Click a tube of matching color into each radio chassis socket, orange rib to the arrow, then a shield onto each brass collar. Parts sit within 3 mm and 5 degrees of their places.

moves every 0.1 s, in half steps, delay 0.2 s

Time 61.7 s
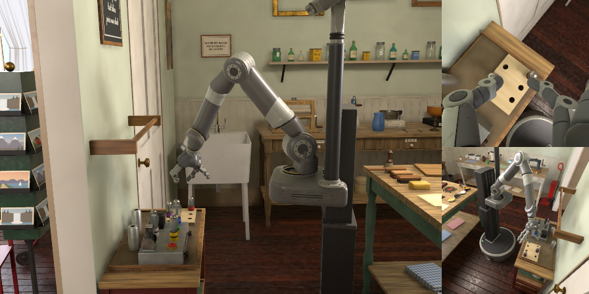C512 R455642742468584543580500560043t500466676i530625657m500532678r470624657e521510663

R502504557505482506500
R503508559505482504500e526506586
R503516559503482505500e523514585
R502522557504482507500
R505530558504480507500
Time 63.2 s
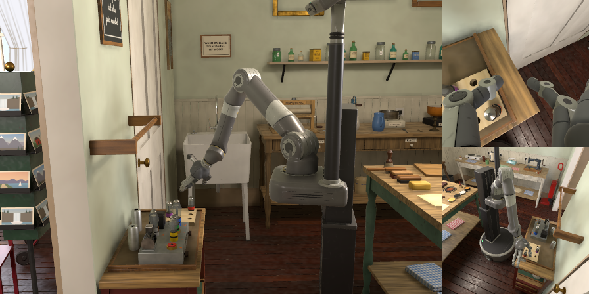C512 R456662774442575532549500587043t500466676i530625657m500532678r470624657e531525716

R513498482501476502500
R515498477500470504500
R513500478500468504500
R513502478499466503500e549512538
R511504478499464503500e542516535
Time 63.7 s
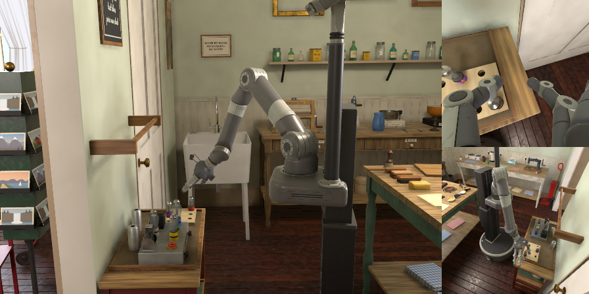C512 R459662769435573521530500595043t500466676i530625657m500532678r470624657e539525722

R512506480500464504500e532518531
R512508480498466505500
R512512480497466504500
R512516483499466503500
R510520484499466503500
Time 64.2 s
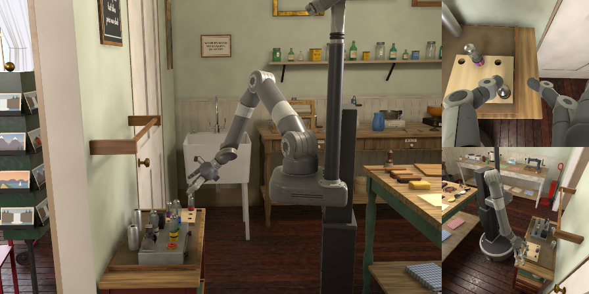C512 R462663762429570499498500600043t500466676i530625657m500532678r470624657e548528731

R507524487497466504500
R506528490499470503500
R504530494499482503500
R502530495499492503500
R501518497
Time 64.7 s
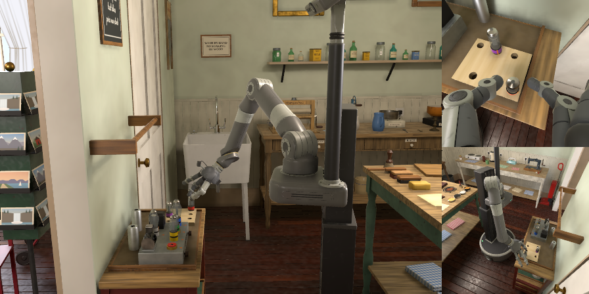C512 R464670759431569477469500595043t500466676i530625657m500532678r470624657e547537736

R500506500
hold
hold
Rt500508500m500491500
Rt500512500m500488500
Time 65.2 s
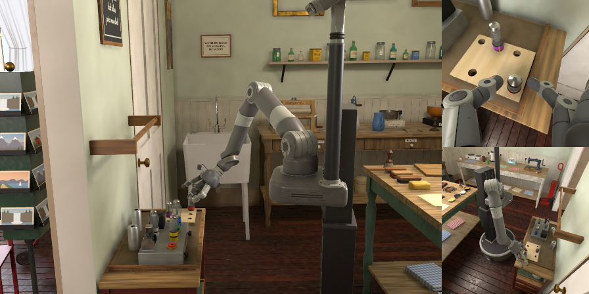C512 R464673758431568476467500594043t500466676i530625657m500532678r470624657e546541738

Rt500501500m500498499
Rt500504499i500498501m500494498r500498502
Rt500507498i500495505m500490497r500495505
Rt500510498i500493506m500486497r500493506
Ri500492506m500489497r500492506
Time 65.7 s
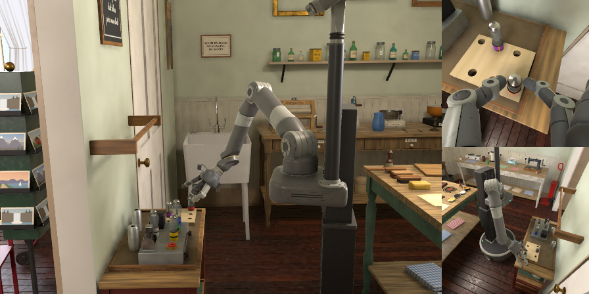C512 R464673758431568476467500594028t500472675i530623658m500524677r470624658e546541738

Ri500492506r500492506
Ri500492506r500492506
R499500498i500492505r500492505
R499486498i500492505r500492505
R498464501500502500500i500492505r500492505
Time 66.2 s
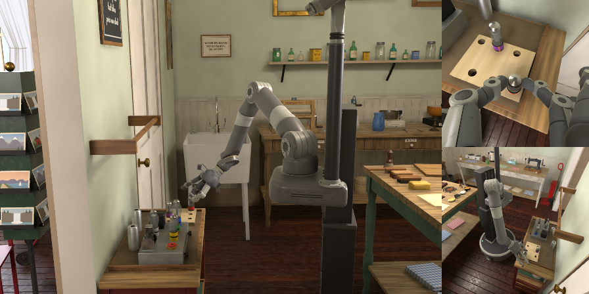C512 R464673758431568476467500594023t500475676i530612667m500521677r470612667e546541738

R498436505500508500500i500492505r500492505
R496412506499512498500i500492505r500492505
R495396507499516498500e523422448
R492394506500518500500
R493396495500518500500
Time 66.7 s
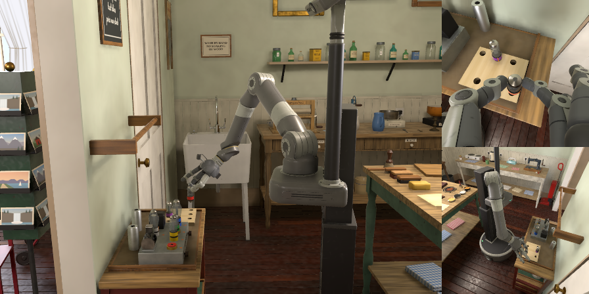C512 R463657759430568480474501596023t500475676i530600674m500521677r470600674e548530732

R492400475500518500500
R487414448500520500500
R485438422500522500500
R483462405500520500500
R485480400500520500500
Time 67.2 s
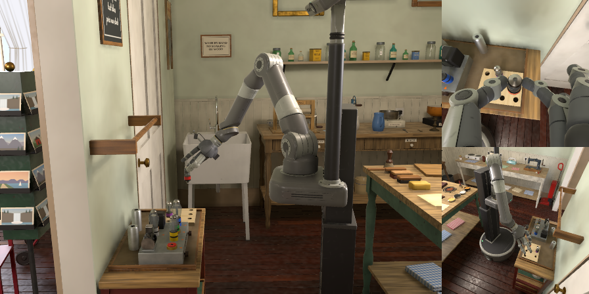C512 R461631752427568495493500600023t500475676i530598675m500521677r470598675e554509712

R488492405500518500500
R490498413500516500500
R489500420500516500500
R489500425500516500500
R490500427498514501500
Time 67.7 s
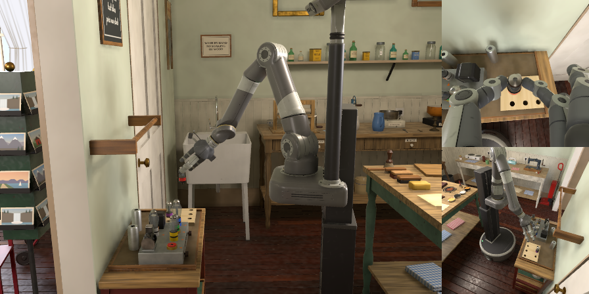C512 R457627727428569508511500599023t500475676i530598676m500521677r470598675e555499693

R490500427498514501500
R491500430500514500500
R491500430500514500500
R491498430500514500500
R493500429500514500500
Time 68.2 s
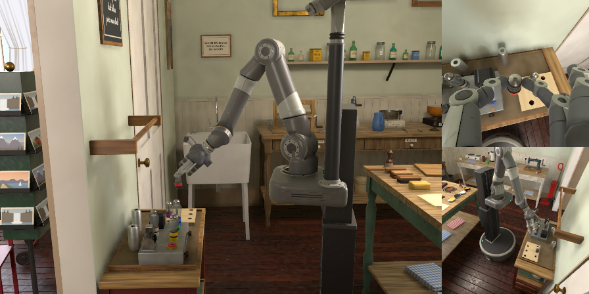C512 R454627707429569517524500597023t500475676i530598676m500521677r470598675e552496679

R495500428500514500500
R495500428500516500500
R495500428500516500500
R497500428500514500500
R499500427500514500500
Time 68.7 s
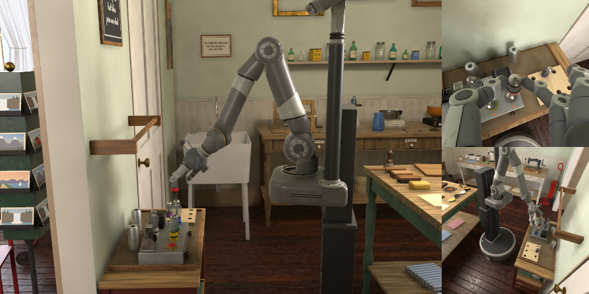C512 R453627688432568527537500593023t500475676i530598676m500521677r470598675e550495665

R499500422500516500500
R499500415500518500500
R500500408500518500500
R501502401500520500500
R501504396497522499500
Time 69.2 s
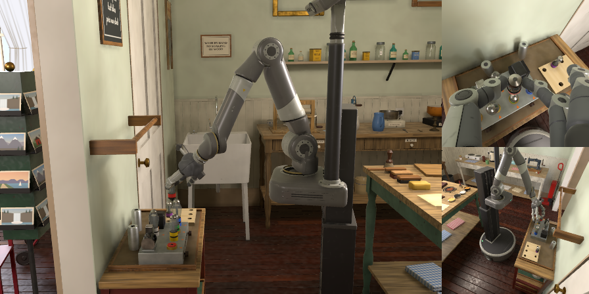C512 R452627666437568537550500587023t500475676i530598676m500521677r470598675e547495655

R502512394499522498500
R503524395500520500500
R506544405500520500500
R506564423500520500500
R506584454500518500500
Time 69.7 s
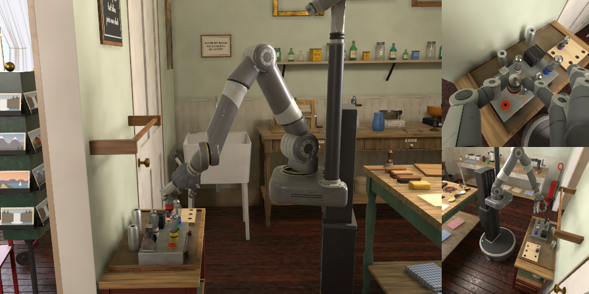C512 R453631638445568548566500576023t500475676i530598676m500521677r470598675e538501640

R506592481498516501500
R505578497498512501500
R504556503
R503528505500502500500
hold
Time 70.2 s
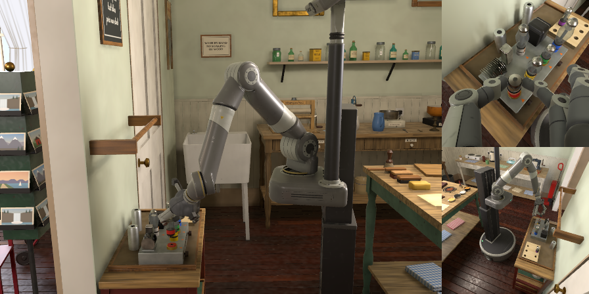C512 R454652629453568556576500565023t500475676i530598676m500521677r470598675e522517624

hold
hold
R500508500t500510496i500502498m500484494r500502499
R502518499t500523491i500505497m500466484r500504497
R502518499t500536482i500503498m500450468
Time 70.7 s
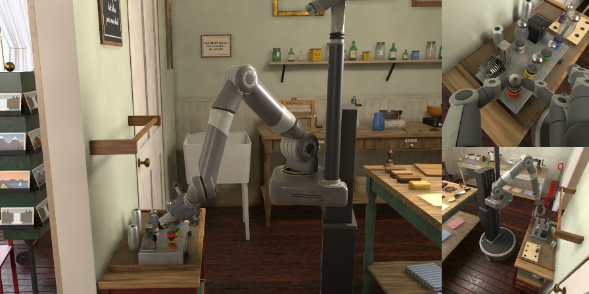C512 R455654629453568556577500564023t500475676i530598676m500521677r470598675e520519623

R500514500t500538479i500499500m500446463r500501499
R500512500t500539479m500446463r500496502
R500512500i500496502r500495503
R500510500i500496502m500445462r500495502
R502508499
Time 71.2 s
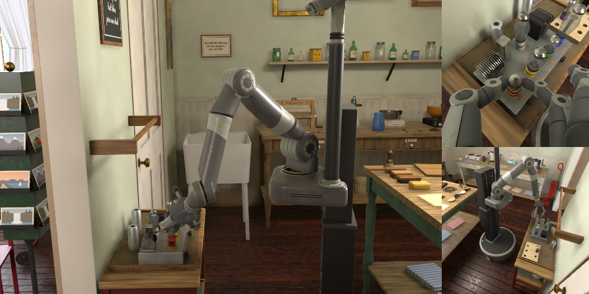C512 R455659629453568556577500564020t500477675i530599674m500521677r470599674e518522621

hold
hold
hold
R501508502
R501516502
R500518500
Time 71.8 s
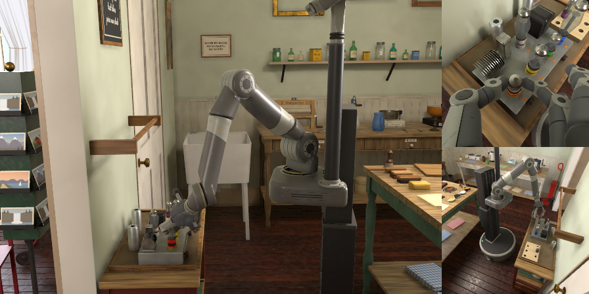C512 R455660629453568556577500564020t500477675i530595676m500521677r470595676e517523620

R501522502
R501524502
R502524504i500499500m500446464r500499501
hold
hold
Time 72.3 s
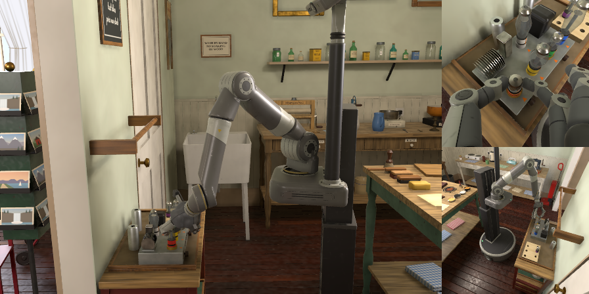C512 R454662629452568556576500565020t500477674i530595676m500521676r470595676e516525619

R502518504
R502510504
R502502504e496496511
R502496504
R502494504
hold
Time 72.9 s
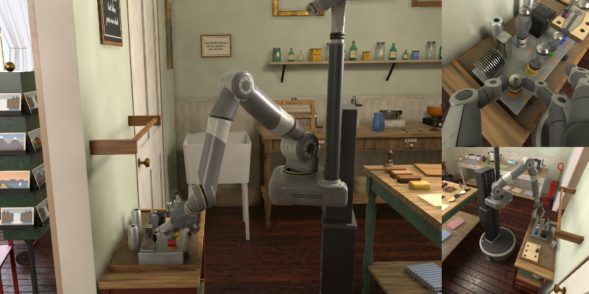C512 R454661629453568556576500565020t500477674i530594676m500521677r470594677e516525620

hold
R501498502t500520492m500469486
R501500502t500500499m500499500
Rt500498500m500501500
R501494502t500498500m500502500
R499474503498498501500t500498500m500503500
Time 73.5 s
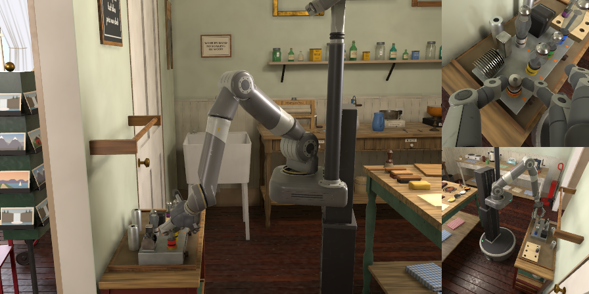C512 R455661629453568556576500565023t500475675i530594676m500521677r470594677e516524620

R496450506497494499500t500493500i500509496m500509500r500509496
R487434514495482496500t500483500i500519490m500517500r500517491
R475432522495470494500t500486501i500520489m500515501r500517490
R461442529494466492500i500518488r500515490
R450456534493466490500i500513490r500513490
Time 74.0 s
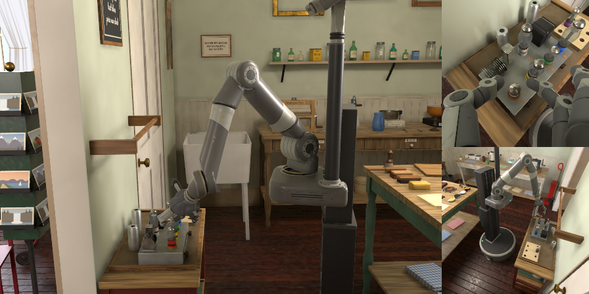C512 R452650631449571549570500572046t500464675i530607670m500534677r470606671e521516627

R445472537493464490500t500498500i500509492r500512491
R444482540493464490500i500506495m500501500r500508493
R445488542493464490500r500505496
R444494540495464489500
R447498536495466491500
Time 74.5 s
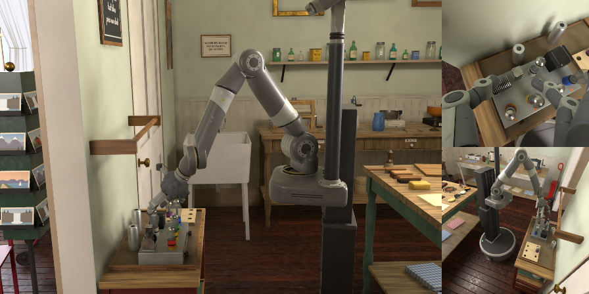C512 R438641640443578527542500591059t500458676i530624657m500540678r470623659e528506645

R450502534495470491500
R455506532497472490500e479512547
R460508527498474492500e474518560
R461508524499476494500e475522574
R463514524499476494500e469530585
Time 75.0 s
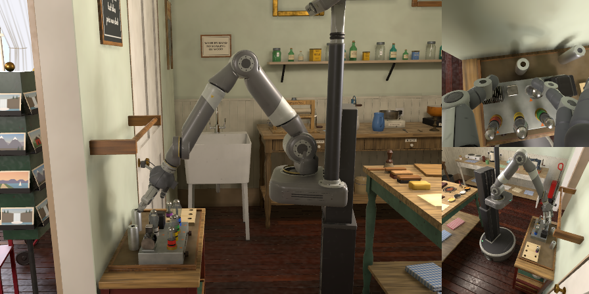C512 R425642649446584508514500599059t500458676i530625657m500540678r470625657e524507658

R462522526499474494500
R460532527500472491500
R465546524500468491500
R470558520500468491500
R481556512501472493500
